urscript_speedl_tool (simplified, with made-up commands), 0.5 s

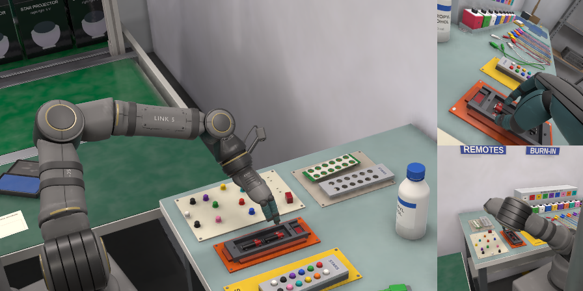R 39 917 1130, 29 95 9, 34 -1 -94, 12, tips 13 22 104, 13 57 106, 6 37 62. Base. Camera 965, -4 55 84, 100 8 0

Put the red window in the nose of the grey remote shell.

speedl(in_tool([0.089, -0.139, 0.031, -0.05, 0.01, 0.23]), a=5)
rq_move(199)
set_thumb([0.000, 0.000, 0.000])
set_index([0.000, 0.000, 0.000])
set_middle([0.000, 0.000, 0.000])
set_base([0.000, 0.000, 0.000])
